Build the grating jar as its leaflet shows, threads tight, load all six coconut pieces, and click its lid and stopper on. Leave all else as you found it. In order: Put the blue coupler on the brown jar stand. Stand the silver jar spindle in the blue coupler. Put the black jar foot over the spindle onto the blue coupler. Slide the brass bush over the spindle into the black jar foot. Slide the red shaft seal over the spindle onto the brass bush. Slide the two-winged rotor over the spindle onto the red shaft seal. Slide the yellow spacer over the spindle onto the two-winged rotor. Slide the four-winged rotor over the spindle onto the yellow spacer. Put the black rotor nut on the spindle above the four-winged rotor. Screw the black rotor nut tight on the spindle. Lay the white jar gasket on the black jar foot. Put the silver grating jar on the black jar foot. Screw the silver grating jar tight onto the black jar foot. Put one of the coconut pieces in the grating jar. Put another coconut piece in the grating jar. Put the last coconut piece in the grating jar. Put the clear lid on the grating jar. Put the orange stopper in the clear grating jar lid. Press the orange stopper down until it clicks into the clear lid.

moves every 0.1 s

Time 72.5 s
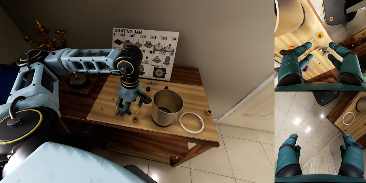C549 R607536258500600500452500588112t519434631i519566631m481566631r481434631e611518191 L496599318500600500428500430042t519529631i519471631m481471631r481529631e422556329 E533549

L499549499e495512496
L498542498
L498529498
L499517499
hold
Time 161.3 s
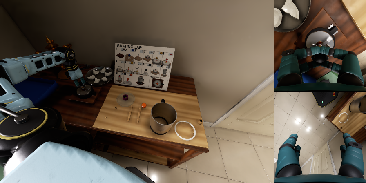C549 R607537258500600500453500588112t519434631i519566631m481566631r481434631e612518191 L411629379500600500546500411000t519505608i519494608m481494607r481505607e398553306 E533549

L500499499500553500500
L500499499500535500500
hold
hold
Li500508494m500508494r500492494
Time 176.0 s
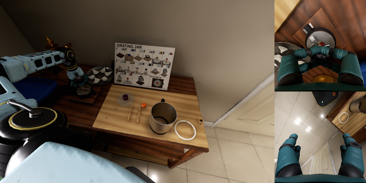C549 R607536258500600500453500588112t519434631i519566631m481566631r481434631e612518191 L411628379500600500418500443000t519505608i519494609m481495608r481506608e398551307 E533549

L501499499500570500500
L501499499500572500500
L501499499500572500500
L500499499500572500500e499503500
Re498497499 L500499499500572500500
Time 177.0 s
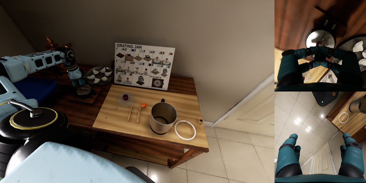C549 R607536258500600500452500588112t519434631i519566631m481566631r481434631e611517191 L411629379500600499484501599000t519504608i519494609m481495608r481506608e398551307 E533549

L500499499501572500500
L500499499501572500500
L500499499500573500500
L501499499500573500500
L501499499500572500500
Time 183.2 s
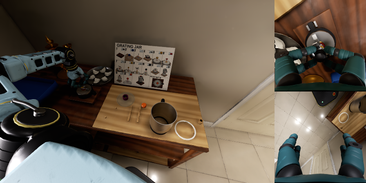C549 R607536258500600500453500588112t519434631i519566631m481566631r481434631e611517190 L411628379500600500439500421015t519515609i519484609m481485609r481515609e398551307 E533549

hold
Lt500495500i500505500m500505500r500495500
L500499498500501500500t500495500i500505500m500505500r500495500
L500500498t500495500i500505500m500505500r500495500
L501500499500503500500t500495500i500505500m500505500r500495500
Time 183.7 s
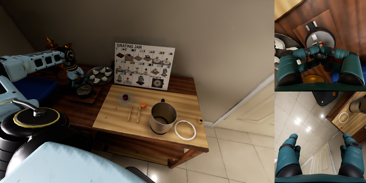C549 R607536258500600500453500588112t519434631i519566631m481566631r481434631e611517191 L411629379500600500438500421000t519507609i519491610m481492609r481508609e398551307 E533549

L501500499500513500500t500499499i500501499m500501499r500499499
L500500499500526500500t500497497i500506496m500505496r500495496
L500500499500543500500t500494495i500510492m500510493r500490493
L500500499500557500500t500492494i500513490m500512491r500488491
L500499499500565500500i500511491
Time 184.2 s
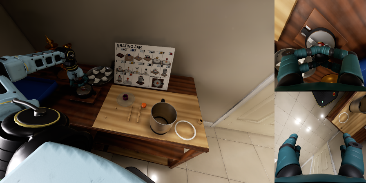C549 R607536258500600500453500588112t519434631i519566631m481566631r481434631e611517190 L411629379500600500408500460000t519505608i519494608m481495608r481506608e398551307 E533549

L500499499500569499500
L500499499500570499500
L500499499501570500500
L500499499501571500500
L500498498501571500500
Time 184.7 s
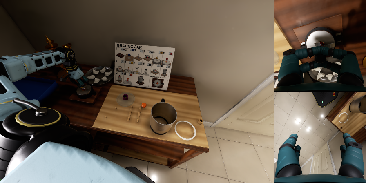C549 R607536258500600500453500588112t519434631i519566631m481566631r481434631e611517190 L411629379500600500416500554000t519503606i519496607m481497606r481504607e398551307 E533549

L501498498500571500500t500495498i500508494m500508495
L501498498500570500500
L501498499500570500500t500495497m500508494r500491493
L500499499500571500500t500496497m500507495r500491494e499504500
L500499499501571500500t500496498i500508495m500506496r500492495
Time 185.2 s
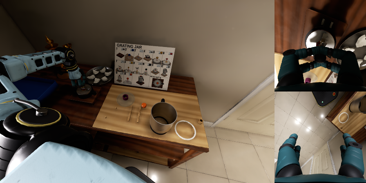C549 R607536258500600500453500588112t519434631i519566631m481566631r481434631e611517191 L411629379500600500489500599000t519502607i519496608m481498607r481504608e398551307 E533549

L500499499501569500500m500506495
L500499499500562500500i500507495
L500499499500551500500t500498498i500506496m500505497r500494496
L501499499500534500500t500498499i500505497m500504498r500495497
Lm500504497
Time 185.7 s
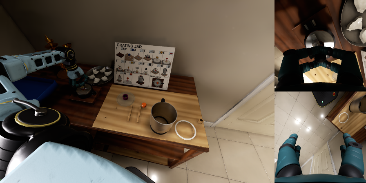C549 R607535258500600500453500588112t519434631i519566631m481566631r481434631e611517191 L411628379500600500566500575000t519503608i519496609m481497608r481504609e398550307 E533549

Lt500497498i500506496
Lt500498499i500505497m500503498r500496497
Li500504497
hold
L500499498500509500500t500499499
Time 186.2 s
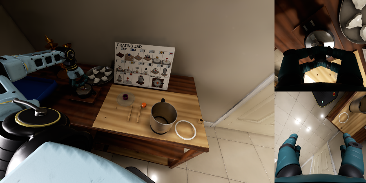C549 R607535258500600500453500588112t519434631i519566631m481566631r481434631e611517191 L411628379500600500569500573000t519503608i519496609m481497608r481504609e398550307 E533549

L500499498500525499500
L500499498500531499500
L500499499500524500500i500505496m500504497r500495496
Lt500498498i500506496
Lm500504496r500493495
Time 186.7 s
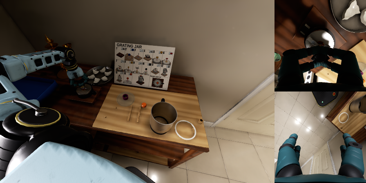C549 R607535258500600500453500588112t519434631i519566631m481566631r481434631e611517191 L411628379500600500586500551000t519503608i519495609m481498608r481505609e398550307 E533549

Lt500497498
Li500507495m500505496
hold
L500499499500503500500t500498498i500506496m500504497r500494496
L500499499500517500500
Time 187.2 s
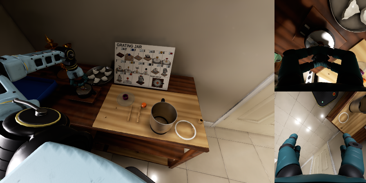C549 R607535258500600500453500588112t519434631i519566631m481566631r481434631e611517191 L411628379500600500588500548000t519503608i519495609m481497608r481505609e398550307 E533549

L500499498500530500500
L500500498500529500500t500497498i500507495m500505496r500493495
hold
Lr500491494
Li500509494
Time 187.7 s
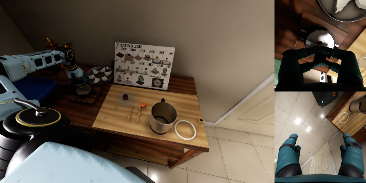C549 R607535258500600500453500588112t519434631i519566631m481566631r481434631e611517191 L411628379500600500598500522000t519503608i519494609m481498608r481506610e398550307 E533549

Li500508495r500492494
hold
Li500507495m500504497r500493495
L500499499500506500500
L500499499500516500500
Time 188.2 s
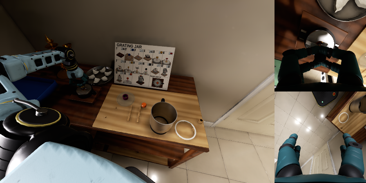C549 R607535258500600500453500588112t519434631i519566631m481566631r481434631e611517191 L411628379500600500598500519000t519503608i519494610m481498608r481506610e398550307 E533549

L500499499500521499500
L501499499500517499500i500508494m500505496r500492494
hold
Lr500491494
L500500499t500496497i500511492m500506495r500490493
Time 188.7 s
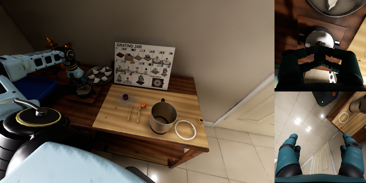C549 R607535258500600500452500588112t519434631i519566631m481566631r481434631e611517191 L411628379500600499600500502000t519503608i519493610m481498608r481506610e398550307 E533549

hold
hold
L500499499500511500500
L500499499500521500500
L500500499500520500500
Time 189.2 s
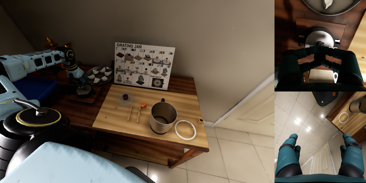C549 R607535258500600500453500588112t519434631i519566631m481566631r481434631e611517191 L411628379500600499599500489000t519503608i519493610m481497608r481507611e398550307 E533549

hold
hold
Lr500489491
hold
hold
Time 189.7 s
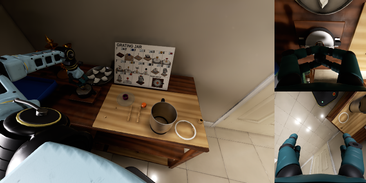C549 R607535258500600500453500588112t519434631i519566631m481566631r481434631e611517191 L411628379500600499598500482000t519503608i519493610m481497608r481507611e398550307 E533549

L500499499501503500500
L500499499501517500500i500512492r500488491
L500499499500530500500
L500500499500529500500
Li500511492r500489491
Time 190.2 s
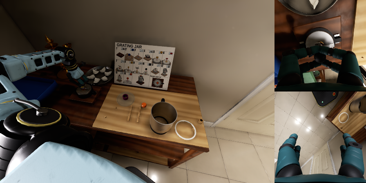C549 R607535258500600500453500588112t519434631i519566631m481566631r481434631e611517191 L411628379500600500590500457000t519503608i519493611m481497608r481507611e398550307 E533549

hold
hold
hold
hold
L500499499500517500500
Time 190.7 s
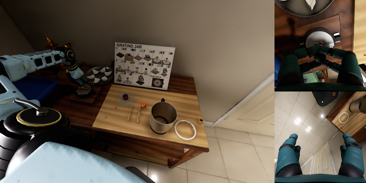C549 R607535258500600500452500588112t519434631i519566631m481566631r481434631e611517191 L411628379500600500588500453000t519503608i519493611m481497608r481507611e398550307 E533549

L500499499500531500500
L500499499500530500500
hold
hold
hold
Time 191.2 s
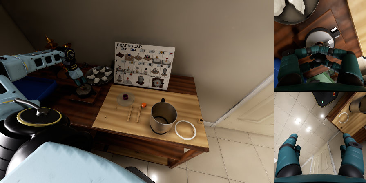C549 R607535258500600500453500588112t519434631i519566631m481566631r481434631e611517191 L411628379500600500571500430000t519503608i519493611m481497608r481507611e398550307 E533549

hold
hold
L501500499500517500500
L501500499500531500500
L500499499500530500500
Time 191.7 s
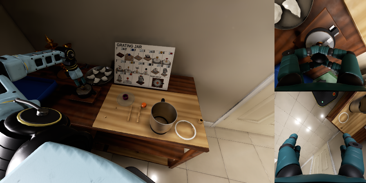C549 R607535258500600500453500588112t519434631i519566631m481566631r481434631e611517191 L411628379500600499556500417000t519503608i519493611m481497608r481507611e398550307 E533549

L500499499
hold
hold
hold
hold
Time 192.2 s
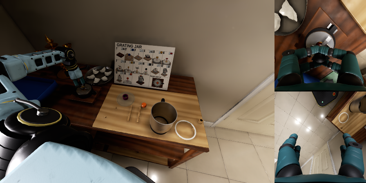C549 R607535258500600500453500588112t519434631i519566631m481566631r481434631e611517191 L411628379500600499547500412000t519503608i519493611m481497608r481507611e398550307 E533549

hold
Lt500497498i500509493m500505496r500491492
Lt500503499i500502495m500498498r500498495
Lt500510501i500494498m500490501r500506498
L500499499501500500500t500511501i500492498m500488501r500508498
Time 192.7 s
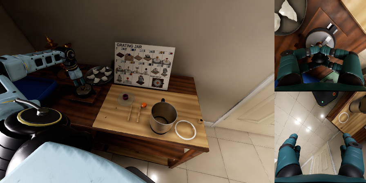C549 R607535258500600500453500588112t519434631i519566631m481566631r481434631e611517191 L411628379500600499547500412003t519509608i519490610m481493607r481510609e398550307 E533549

Lt500510501i500492499m500487502
L500499499500497500500t500505500i500494499m500489502
L500499498500486500500t500502500m500495501r500502500
L500499498500472500500i500499500m500500501
L500499498500454500500i500501500m500502500
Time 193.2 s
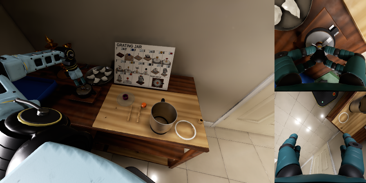C549 R607535258500600500453500588112t519434631i519566631m481566631r481434631e611517191 L411628379500600500563500422017t519516609i519483609m481483609r481515609e398550307 E533549

L501499499500440500500
L501499499500431500500
L500499499500427500500
L500499499500426500500
L500498499500426501500
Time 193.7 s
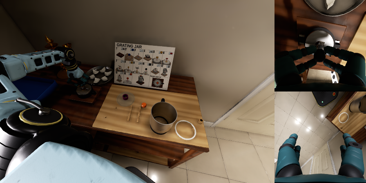C549 R607535258500600500453500588112t519434631i519566631m481566631r481434631e611517191 L411628379500600500600500507015t519516609i519484609m481484609r481515609e398550307 E533549

L500498499500425501500
L500499498500425501500
L500499498500425500500
L500499499500427500500
L500499499500435500500e499503500
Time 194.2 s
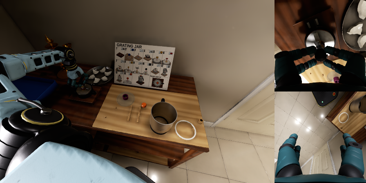C549 R607535258500600500453500588112t519434631i519566631m481566631r481434631e611517191 L411628379500600500545500590015t519516609i519484609m481484609r481515609e398549307 E533549

L500499499500446500500
L501499499500464500500
hold
hold
hold
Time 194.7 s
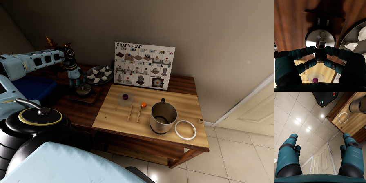C549 R607535258500600500452500588112t519434631i519566631m481566631r481434631e611517191 L411628379501600500506500600015t519516609i519484609m481484609r481515609e398550307 E533549

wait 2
Lt500495500i500504500m500505499r500495500
Lm500505499
Lt500495500i500504500m500505500r500495500
Lt500495500i500504500m500505500r500495500
L500500498500501500500t500495500i500504500m500504500r500495500
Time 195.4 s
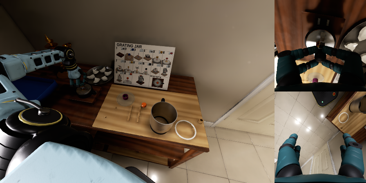C549 R607535258500600500452500588112t519434631i519566631m481566631r481434631e611517191 L411628379501600500506500600005t519510609i519489609m481489609r481510609e398550307 E533549

L500500498500503500500t500495500i500504500m500505500r500495500
L500500499500513500500t500495500i500505500m500505500r500496500
L500500499500524500500t500497500i500505500
L500500499501533500500t500498499i500502499m500502499r500497499
L500500499501535500500t500495496i500507495m500507495r500492494
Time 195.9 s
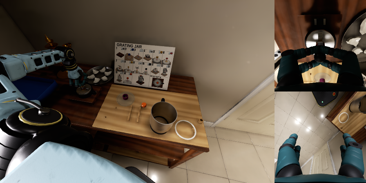C549 R607535258500600500453500588112t519434631i519566631m481566631r481434631e611517191 L411628379500600500527500596000t519506610i519492610m481493610r481507610e398550307 E533549

L500500499501526500500t500493494i500511491m500511491r500488490
L500499499500515500500t500493494i500512490m500511491r500487489
Lr500489492
Lt500495497i500509494m500508494r500490493
hold
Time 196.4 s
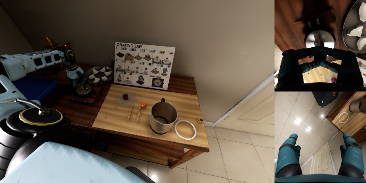C549 R607535258500600500453500588112t519434631i519566631m481566631r481434631e611517191 L411628379500600500548500588000t519502607i519495607m481496607r481503608e398550307 E533549

Li500508494r500491493
L500499499500509500500t500497498i500507495m500506496r500493495
L500499499500525500500i500506496r500494495
L500499499500531500500
L500499498501524500500i500507495
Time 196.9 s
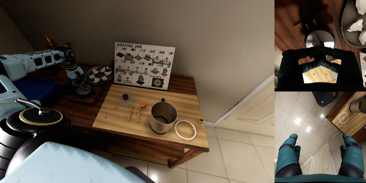C549 R607535258500600500453500588112t519434631i519566631m481566631r481434631e611517191 L411628379500600499564500577000t519503608i519494609m481497608r481505609e398550307 E533549

Li500508494r500491493
Lm500506495
Lt500496497i500509493m500507495
L501499499i500510493r500490493
L501499499500503500500t500495496i500511492m500507494r500489492
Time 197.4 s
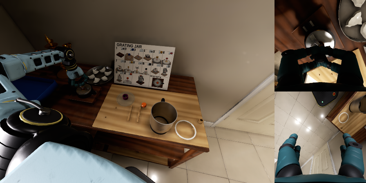C549 R607535258500600500453500588112t519434631i519566631m481566631r481434631e611517191 L411628379500600500572500569000t519503608i519493609m481497608r481505609e398549307 E533549

L501499499500517500500i500510492
L500499499500530500500r500490492
L500499499500529500500
hold
Li500511492
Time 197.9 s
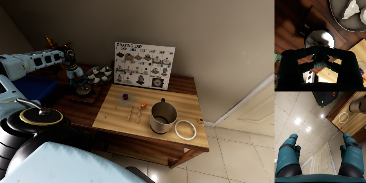C549 R607535258500600500453500588112t519434631i519566631m481566631r481434631e611517191 L411628379500600500588500547000t519503608i519493610m481497608r481506610e398550307 E533549

Lr500488491
Lm500508494
Lt500495496
hold
L500499498500507500500
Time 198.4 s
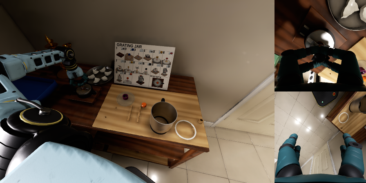C549 R607535258500600500452500588112t519434631i519566631m481566631r481434631e611517191 L411628379500600500589500545000t519503608i519493610m481497608r481506611e398550307 E533549

L500499498500518500500
L500499499500521500500
hold
L501499499500508500500
hold
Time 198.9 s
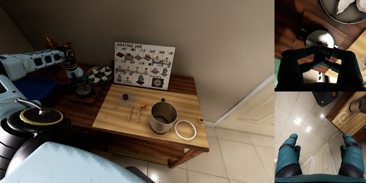C549 R607535258500600500453500588112t519434631i519566631m481566631r481434631e611517191 L411628379500600500596500527000t519503608i519493610m481497608r481507611e398550307 E533549

hold
hold
hold
L500499499500517500500
L500499499500531500500
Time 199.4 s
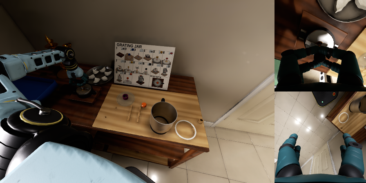C549 R607535258500600500453500588112t519434631i519566631m481566631r481434631e611517191 L411628379500600499597500523000t519503608i519493610m481497608r481507611e398550307 E533549

L500499499500530500500
hold
hold
L500499498501503500500
hold
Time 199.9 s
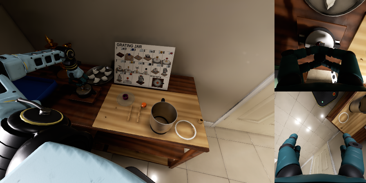C549 R607535258500600500453500588112t519434631i519566631m481566631r481434631e611517191 L411628379500600500600500497000t519503608i519493610m481497608r481507611e398550307 E533549

hold
hold
L500500499500503500500
L500500499500517500500
L501499499500530500500
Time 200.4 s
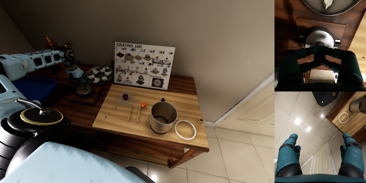C549 R607535258500600500452500588112t519434631i519566631m481566631r481434631e611517191 L411628379500600500599500487000t519502607i519494609m481497608r481507611e398549307 E533549

L501499499500528500500
L500499499500518500500t500498498i500506496m500505496r500490492
Li500507495m500506496
Li500506496
hold
